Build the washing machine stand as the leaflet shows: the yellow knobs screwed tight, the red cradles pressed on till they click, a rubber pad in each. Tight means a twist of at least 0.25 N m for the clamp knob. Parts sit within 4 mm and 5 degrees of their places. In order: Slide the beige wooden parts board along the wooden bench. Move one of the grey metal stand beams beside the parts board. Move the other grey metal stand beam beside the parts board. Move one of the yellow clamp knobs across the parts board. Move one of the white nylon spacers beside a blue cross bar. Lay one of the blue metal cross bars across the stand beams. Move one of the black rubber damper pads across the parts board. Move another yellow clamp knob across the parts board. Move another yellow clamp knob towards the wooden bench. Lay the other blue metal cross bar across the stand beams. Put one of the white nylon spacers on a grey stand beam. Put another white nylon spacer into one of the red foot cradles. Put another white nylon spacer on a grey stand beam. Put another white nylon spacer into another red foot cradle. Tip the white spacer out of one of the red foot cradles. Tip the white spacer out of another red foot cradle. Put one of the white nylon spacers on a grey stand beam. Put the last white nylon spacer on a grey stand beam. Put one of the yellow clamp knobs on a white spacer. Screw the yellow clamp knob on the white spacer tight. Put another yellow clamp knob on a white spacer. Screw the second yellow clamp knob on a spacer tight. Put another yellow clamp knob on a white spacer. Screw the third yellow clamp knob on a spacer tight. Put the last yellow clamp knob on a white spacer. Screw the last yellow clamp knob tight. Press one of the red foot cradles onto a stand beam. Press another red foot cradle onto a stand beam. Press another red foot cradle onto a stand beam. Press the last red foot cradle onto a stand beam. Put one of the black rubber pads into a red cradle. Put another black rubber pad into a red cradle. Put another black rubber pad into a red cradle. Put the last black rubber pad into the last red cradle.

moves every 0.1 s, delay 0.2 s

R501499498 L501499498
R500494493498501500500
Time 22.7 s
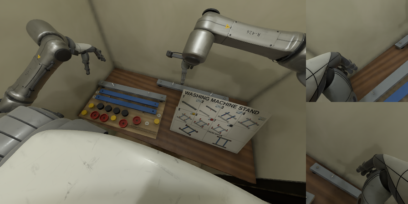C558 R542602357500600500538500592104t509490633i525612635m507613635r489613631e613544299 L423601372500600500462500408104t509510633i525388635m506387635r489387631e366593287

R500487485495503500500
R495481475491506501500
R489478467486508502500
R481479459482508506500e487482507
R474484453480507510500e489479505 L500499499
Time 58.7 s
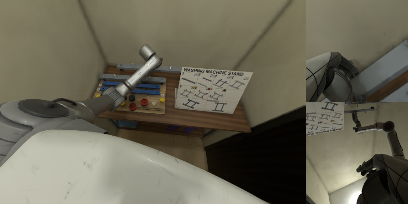C558 R571632212549418528441491580104t509490633i525612635m507613635r489613631e533604136 L499648422500600501489501401044t514478634i525418636m507418636r489418632e447619328

Lt503464488i498520495
Lt502465489
Lt502465488
Lt502465488
Lt502465489
L501495499t502464488
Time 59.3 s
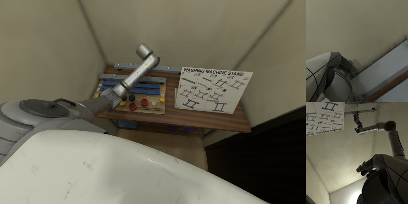C558 R571632212550418528441491580104t509490633i525612635m507613635r489613631e533604136 L496646421499600500489500401044t514478634i524418635m507418636r489418632e444620326

Lt503463488i499521495
Lt503463488
Lt502463488
Lt502463488
Lt502463488
L501496499t502464488i498520495
L502496500t502464488 B499498502
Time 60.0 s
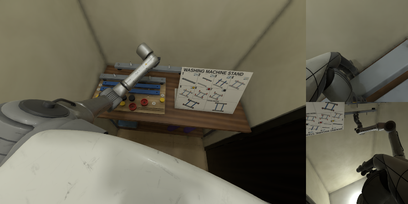C558 R571632212550418528441491580104t509490633i525612635m507613635r489613631e533604136 L496646421499600500489500401044t514478634i525419635m507418636r489418632e444620327

L502496502t502464488 B497497503
L503495504500501500500t502463488 B496495504
L504495505t502463488i499521495 B495494505
L504495506501501500500t502463488 B494493506
L505496508501502500500t502463488 B493492507
L505495509t502463488 B492491508
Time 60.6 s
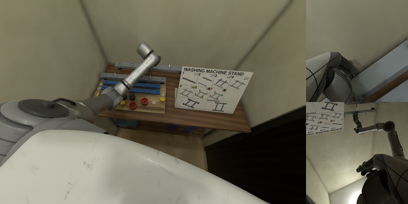C558 R571632212550418528441491580104t509490633i525612635m507613635r489613631e533603136 L497646423500600500488500401044t514478634i525418635m507418636r489418632e446619328

L506496510500502500500t502464488i498520495 B492490509
L507495510t502464488 B491489509
L508495512501502500500t502464488 B490488510
L508496512501502500500t502463488 B489487510
L508495512501502500500t502463488 B490487511
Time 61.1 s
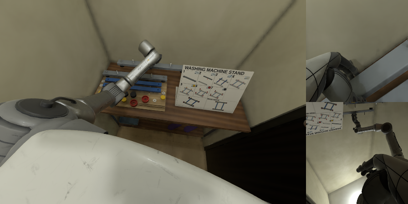C558 R571632212550418528441491580104t509490633i525612635m507613635r489613631e533604136 L500646429500600500485500401044t514478634i525419635m507418636r489418632e449615332

L508495513500502500500t502463488 B489487511
L508495514500502500500t502463488 B489487511
L508496513501502500500t502463488 B489486511
L508495513501502500500t502463488 B489486511
L509495513501502500500t502464488 B489487511
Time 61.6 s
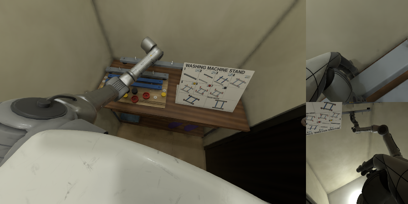C558 R571632212550418528441491580104t509490633i525612635m507613635r489613631e532603136 L504646436499600500481499402044t514478634i525418635m507418636r489418632e454609337

L509494512501502500500t502464488 B490488511
L507496511501502500500t502463488 B490488510
L506496511501502500500t502463488 B491488510
L507495510500502499500t502463488 B491489509
L507494509t502463488 B492490508
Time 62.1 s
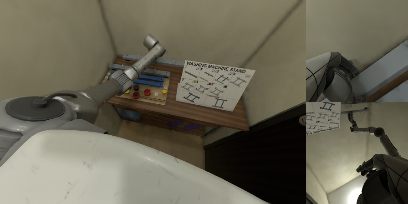C558 R571632212550418528441491580104t509490633i525612635m507613635r489613631e532603136 L508646443499600500477500403044t514478634i525418635m507418636r489418632e460602342

L506495507501501500500t502463488 B493491507
L505496506501501500500t502463488 B494493507
L504496506501501500500t501464488 B495494506
L503495504t501464488 B495495504
L501495502500501500500t501464488 B497496503
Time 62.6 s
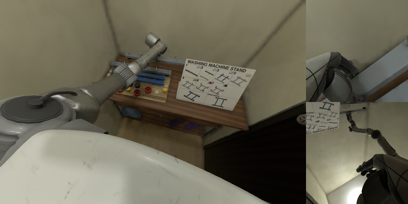C558 R571632212550418528441491580104t509490633i525612635m507613635r489613631e532603136 L511646449500600500475500403044t514478634i525418635m507418636r489418632e466596345

L501495500t501463488 B498498502
L500495500t501463488i499521495
Lt501463488
Lt501463488
Lt501464488i498520495
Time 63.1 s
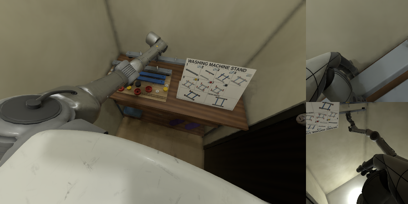C558 R571632212550418528441491580104t509490633i525612635m507613635r489613631e532603136 L512646450500600500474500404044t514478634i525418635m507418636r489418632e468593346

Lt501464488
Lt501464488
Lt501464488
Lt501464488
Lt501464488
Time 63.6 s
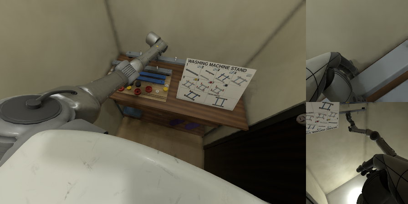C558 R571632212550418528441491580104t509490633i525612635m507613635r489613631e532603136 L513646450500600500474500404044t514478634i525419635m507418636r489418632e469593346

Lt501464488
Lt501464488
L498491498t501464488
L493483498t501464488
L481482499t501464488
L464492500t501464488
L452505493t501464488
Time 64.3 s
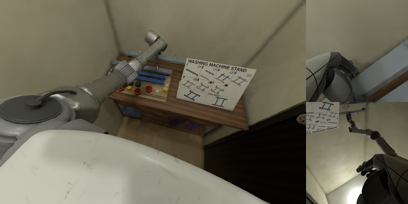C558 R571632212550418528441491580104t509490633i525612635m507613635r489613631e532603136 L511643450500600500474500404044t514478634i525419635m507418636r489418632e467594346

L449510478t501464488
L455509462t501464488
L466506449t501464488
L475503442t501463488
L482502438t501464488
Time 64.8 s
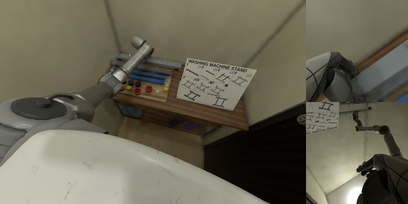C558 R571632212549418528441491580104t509490633i525612635m507613635r489613631e533603136 L489647440500600501474501404044t514478634i525419635m507418636r489418632e447607339

L484502438t501464488e466529459
L485502438t501464488e468525459
L484502438t501464488e471522457
L485502437t501464488e474520455
L485502438t501464488e475517454
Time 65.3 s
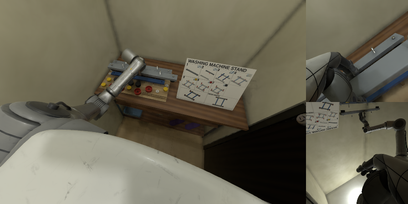C558 R571632212550418528441491580104t509490633i525612635m507613635r489613631e533603136 L479649410500600502474502404044t514478634i525419635m507418636r489418632e427624318

L485503438t501464488e476515453
L488502437t501464488e479513452
L494502437t501464488e484512452
L509502442t501464488e496511459
L530504452t501464488e514513473
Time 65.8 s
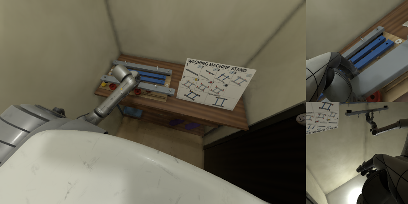C558 R571632212549418528441491580104t509490633i525612635m507613635r489613631e533604137 L471652379500600501474501404044t514478634i525419635m507418636r489418632e414633293

L540512466t501464488e524513483
L534526481t501463488e520511485
L520534491t501463488e511507485
L508529496t501464488r501506499e504504488
L502518498t501464488e501502492
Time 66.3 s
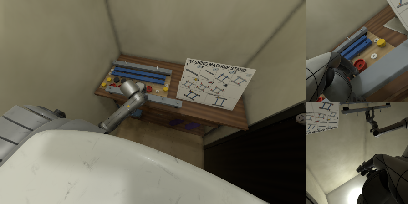C558 R571632213550418528441491580104t509490633i525612635m507613635r489613631e532604137 L483660361500600500474500404044t514478634i525419635m507418636r489418632e419639278

L500507499t501464488e499500496
Lt501464488e499500499
Lt501464488
Lt501464488
Lt501464488
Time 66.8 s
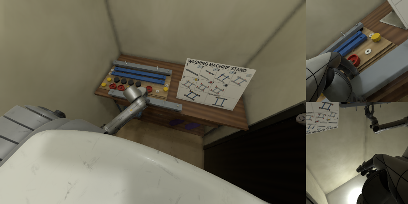C558 R571632213550418528441491580104t509490633i525612635m507613635r489613631e533604137 L485668360500600500473500404044t514478634i525419635m507418636r489418631e420640275

L500497499t501464488
Lt501464488
L500497500t501464488
Lt501464488
L501497500t501464488
Lt501464488
